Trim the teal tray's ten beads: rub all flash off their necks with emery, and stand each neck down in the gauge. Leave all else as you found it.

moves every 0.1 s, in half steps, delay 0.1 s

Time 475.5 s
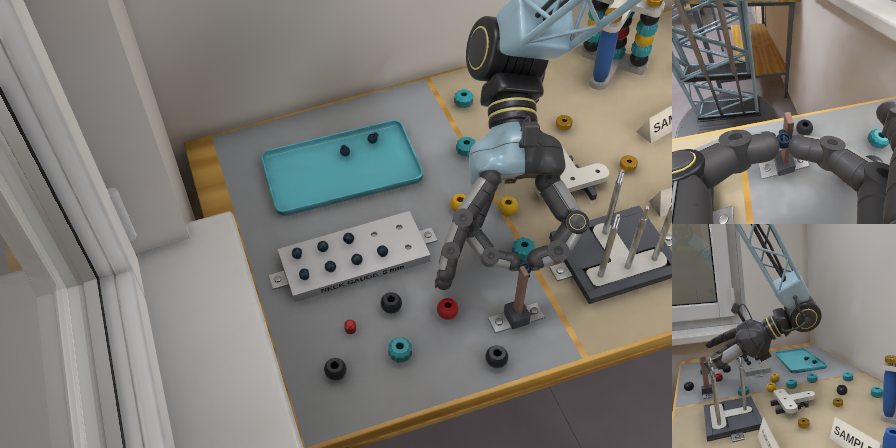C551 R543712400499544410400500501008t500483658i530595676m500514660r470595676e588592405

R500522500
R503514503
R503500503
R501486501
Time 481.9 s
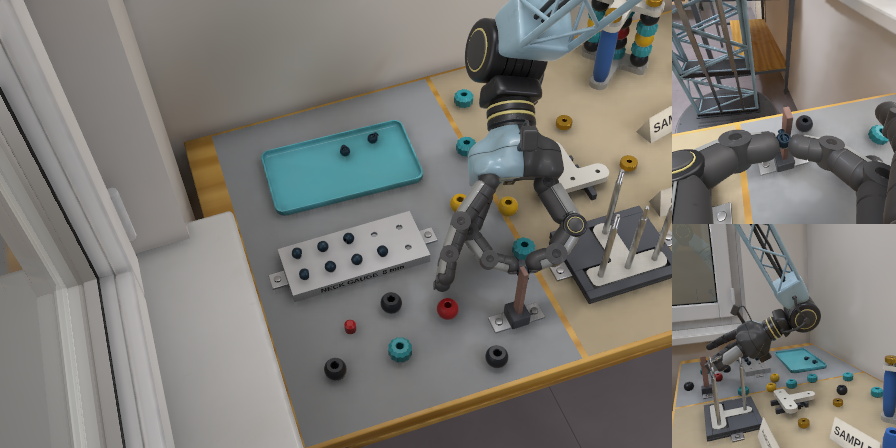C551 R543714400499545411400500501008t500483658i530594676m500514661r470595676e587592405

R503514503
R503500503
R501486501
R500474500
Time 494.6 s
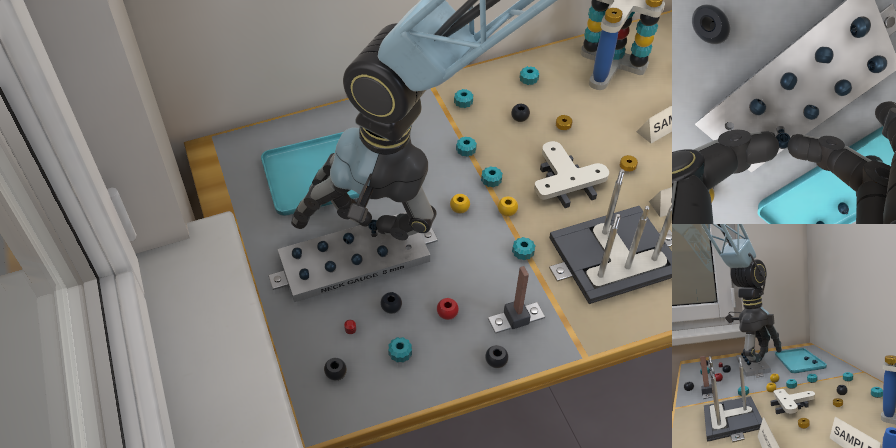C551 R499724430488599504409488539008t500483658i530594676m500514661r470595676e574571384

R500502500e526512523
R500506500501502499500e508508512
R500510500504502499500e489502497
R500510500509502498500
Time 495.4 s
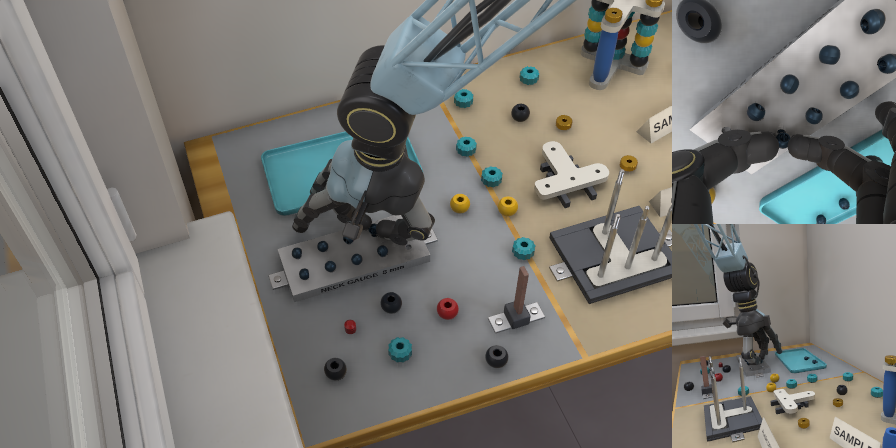C551 R499726430494598516409487540008t500483658i530594676m500514661r470595676e566570379

R499500496519502491500
R499502496519502491500
R499502496519502491500
R499502496522502491500e439498445
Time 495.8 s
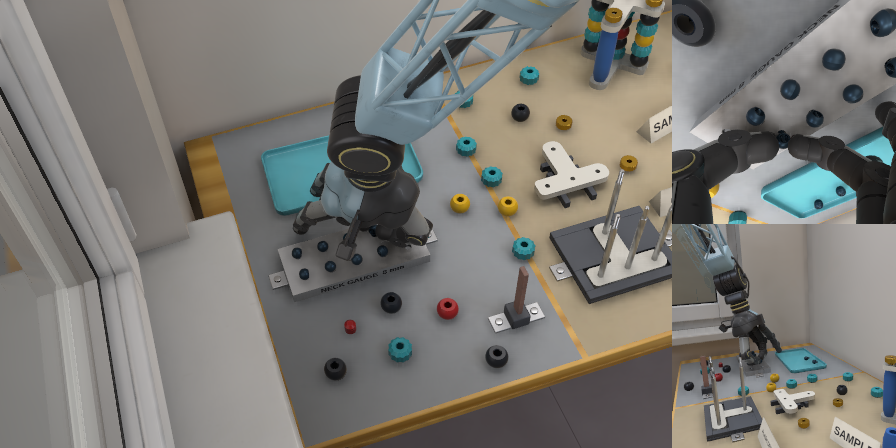C551 R498726429499596527409487540008t500483658i530594676m500514660r470595676e557568370

R499504496522502491500
R500504494520502490500
R499502496517502492500
R500502497512502495500
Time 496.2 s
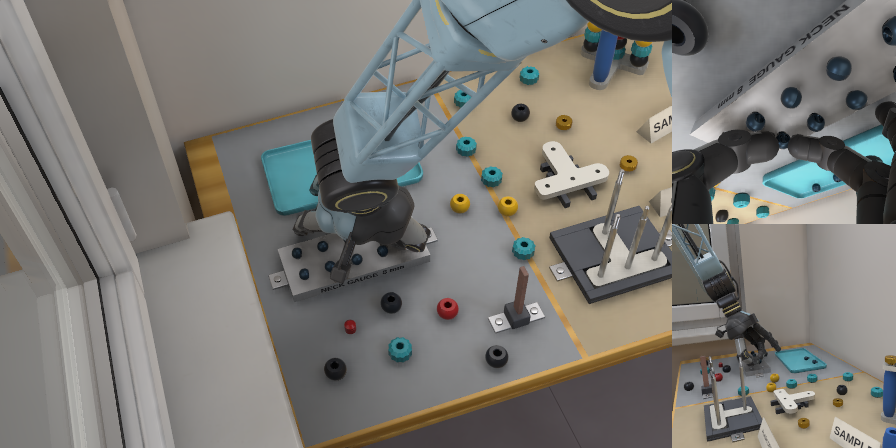C551 R498727429505591541409487539008t500483658i530594676m500514660r470595676e545568359

hold
hold
hold
Rt500507496m500490495
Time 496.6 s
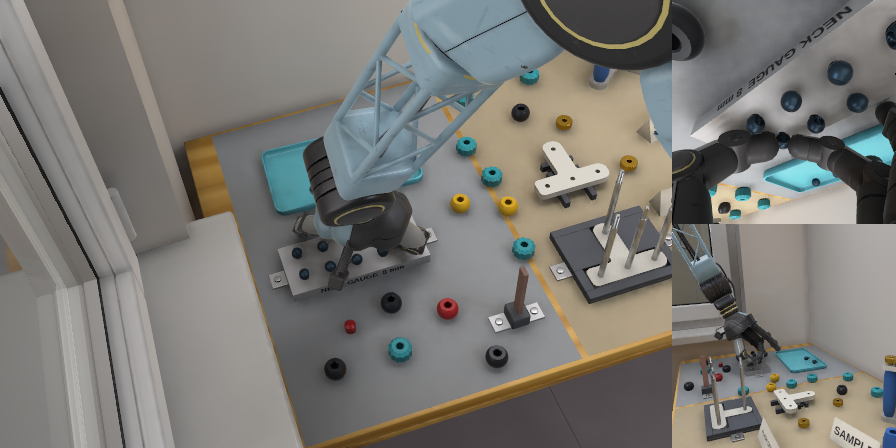C551 R498727428506590544409487540008t500483658i530594676m500514660r470595676e540568354

Rt500503498m500496498
Rt500499500m500500501
Rm500501500
Rt500498500
Rm500502500
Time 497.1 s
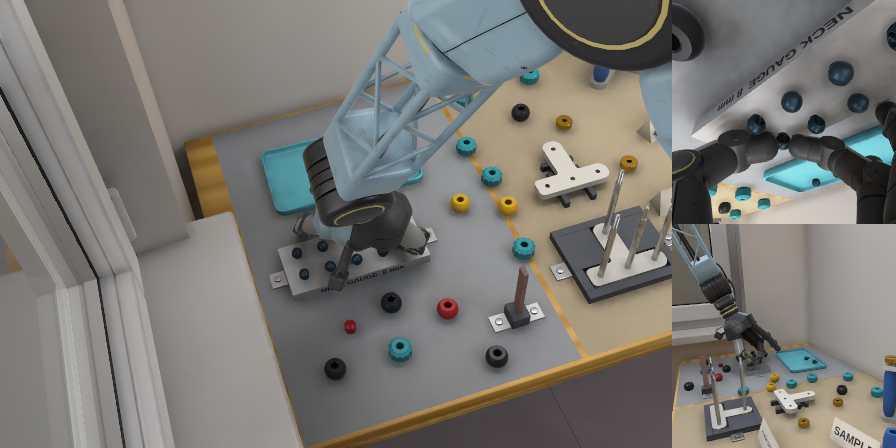C551 R498727428507590544409487540009t500483658i530594676m500514661r470595676e540568354

Rt500497500m500503500
Rt500498500i500513494m500503500r500512494
Ri500517491r500517491
Ri500520488r500517490
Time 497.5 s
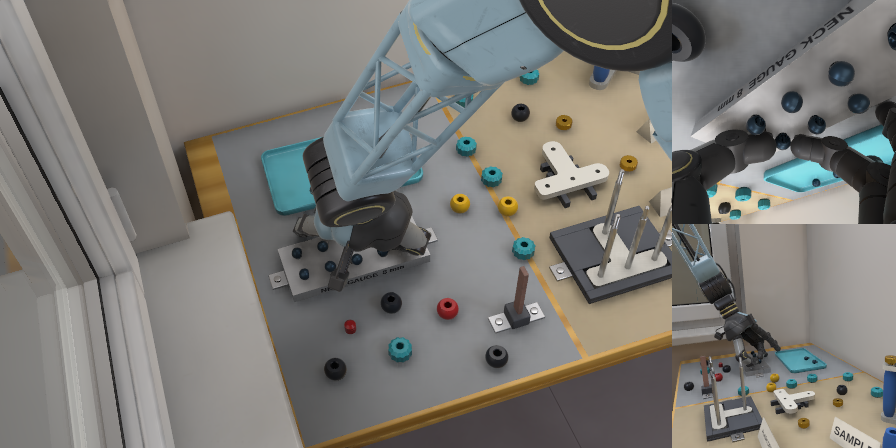C551 R498727428507590544409487540014t500480658i530600674m500517661r470600674e540568354

Ri500516489r500515490
Ri500514490r500511491
Ri500510492r500511491
R500492500
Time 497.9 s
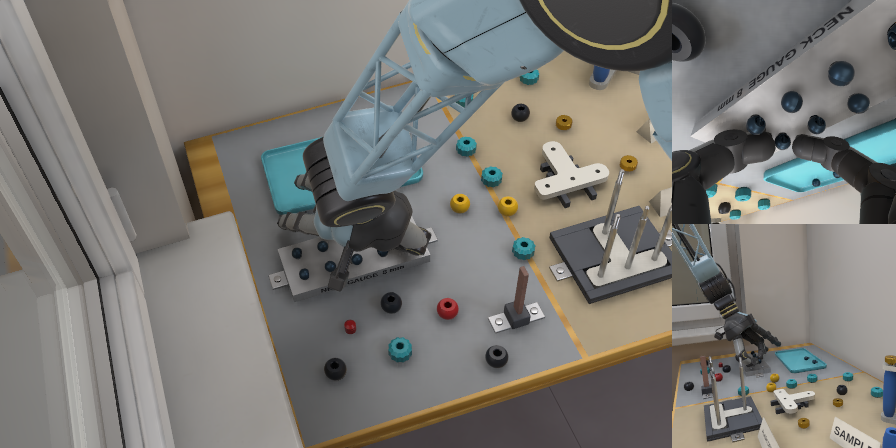C551 R498727428507590544409487540015t500480658i530621660m500518661r470618663e540568354

R500480500i500502498r500503497
R500474500i500505496r500505496
R500478500i500505496r500505496
R500488500r500503497
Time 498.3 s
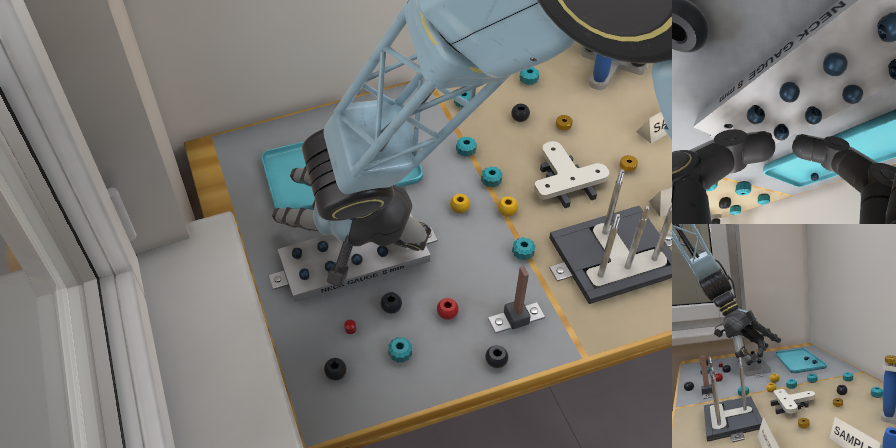C551 R498723429506590544409487540015t500480658i530623658m500518661r470619662e543566354

Rr500504496
R500498500
hold
hold
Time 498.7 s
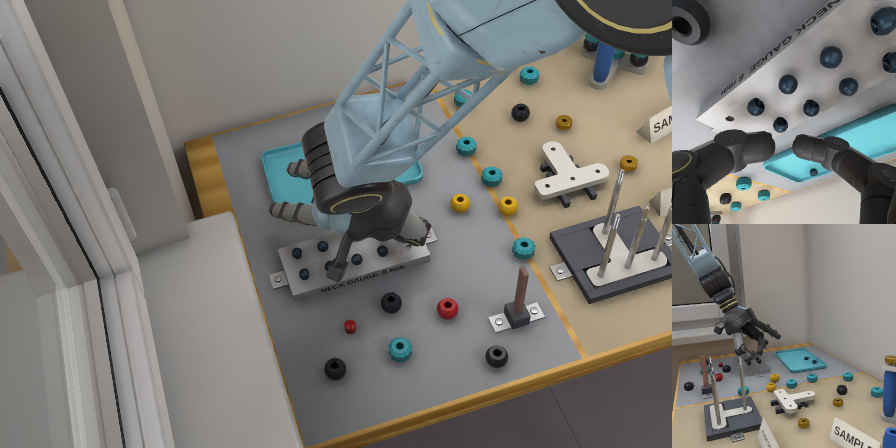C551 R498722429507590544409487540015t500480658i530624658m500518661r470624657e543565354

hold
R502496520496500501500
R502494547494498503500
R507500582490496507500e530516560
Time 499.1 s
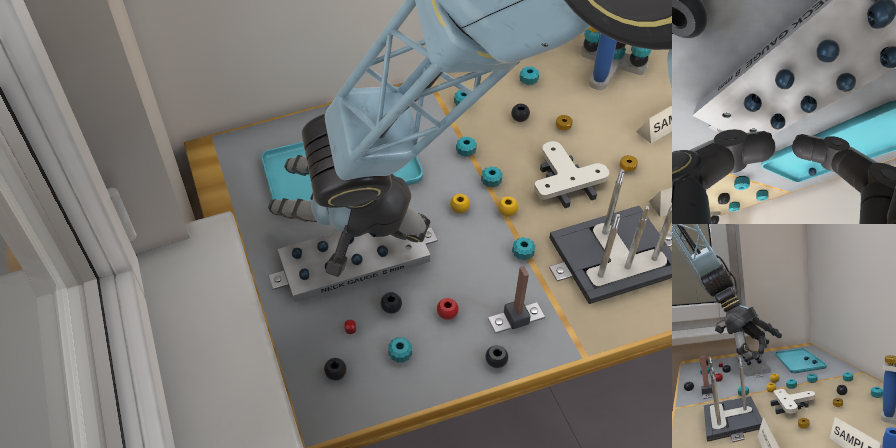C551 R498721433506591542409487539015t500480658i530624658m500518661r470625657e546566358

R506508605487496509500e529528571
R504510621485496511500e531540582
R508512625485494511500e534548585
R507510621487494509500e535552584
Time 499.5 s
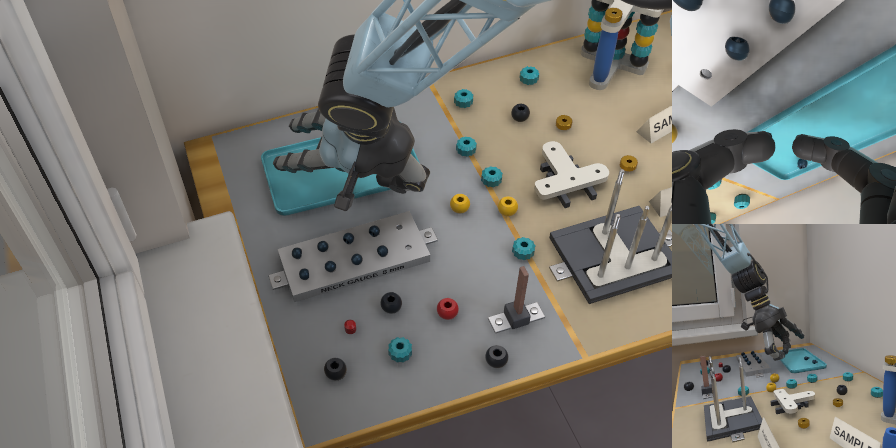C551 R499723457499595532408486538015t500480658i530624658m500518661r470625657e552574374

R504510609488494508500e544554584
R503508584491496508500e542546570
R506506557494498508500
R503502527
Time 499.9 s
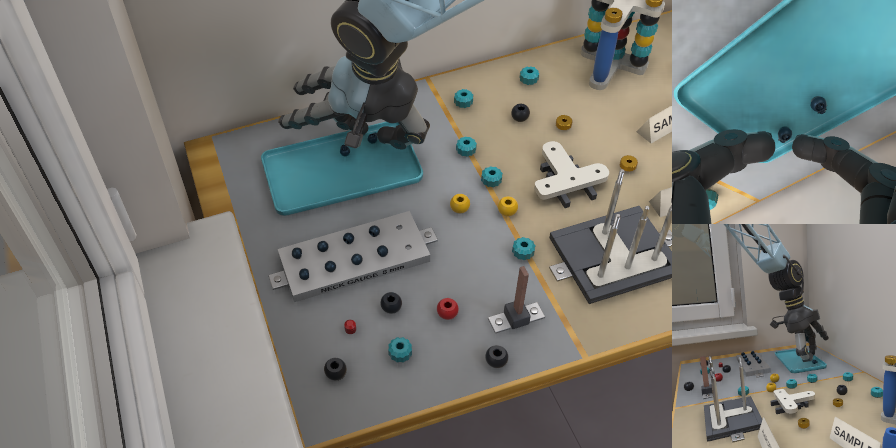C551 R500725475494597525408484536015t500480658i530623658m500518661r470625657e560584389

hold
hold
R500498500
hold
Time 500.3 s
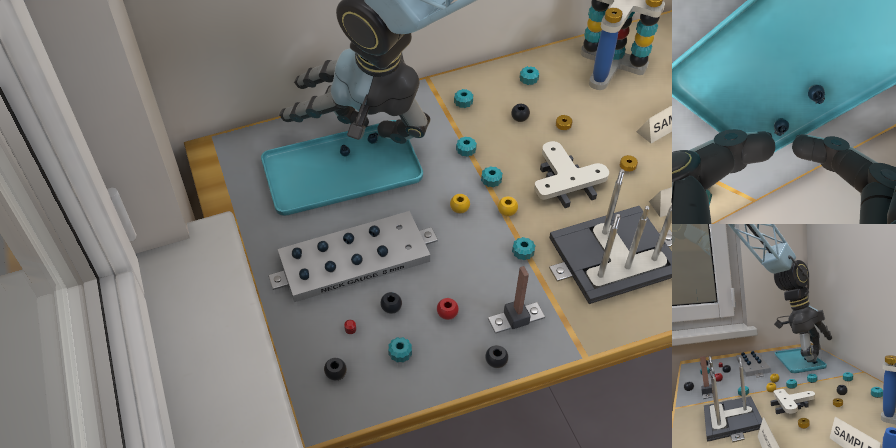C551 R500725476493597525408484536015t500480658i530623658m500518661r470625657e561584390

hold
R497508494509502495500
R495516491518502490500
R491520490513502491500
R496518496507502496500
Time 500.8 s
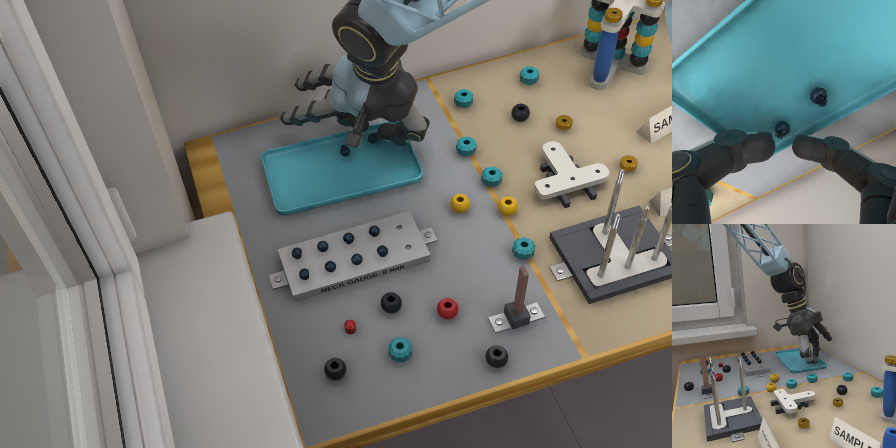C551 R499727475497595532408485536015t500480658i530623658m500518661r470625657e553585385

R503512500
R500504497501500499500
hold
hold
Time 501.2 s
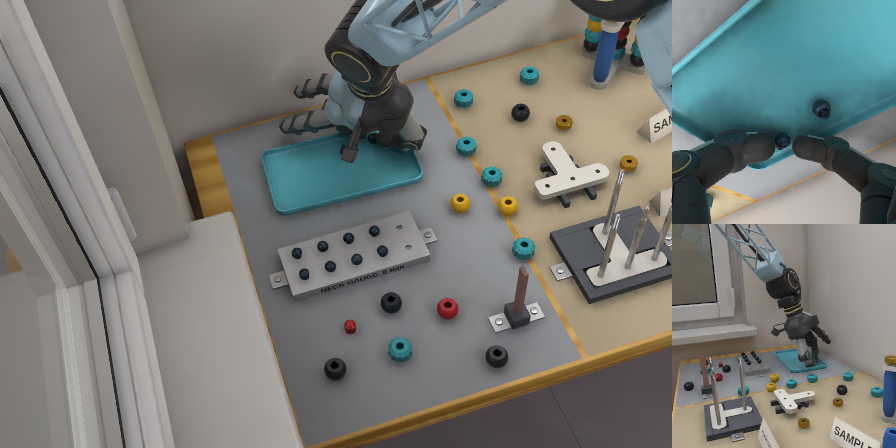C551 R499730475498594534408485536015t500480658i530623658m500518661r470625657e551585384

hold
Rt500504500i500501499m500496500
Rt500505500m500494500
Rt500505500
Rt500504500m500494500
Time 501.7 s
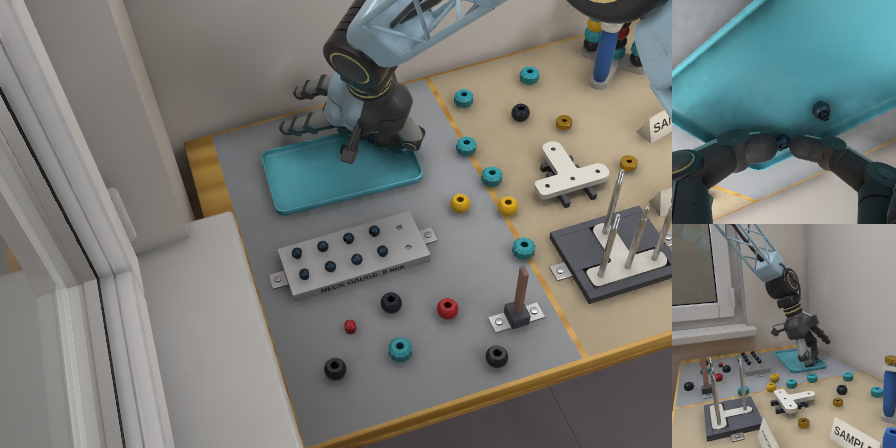C551 R499730475498594534408486536008t500483658i530623659m500514661r470625657e550585384

Rt500500499m500497498r500499501
Rt500501498i500499501m500496497r500495505
Ri500497503r500493506
Ri500496503r500493506
